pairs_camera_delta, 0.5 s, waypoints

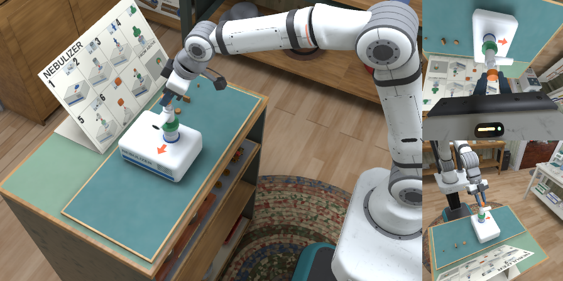R -113 -111 1159, -44 46 77, -25 76 -60, 24. Camera 1105, -1 -62 -79

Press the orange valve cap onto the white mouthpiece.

position x=+2 y=+4 z=+11 rotation rx=+0.3 ry=+0.2 rz=+0.1 grip=-24
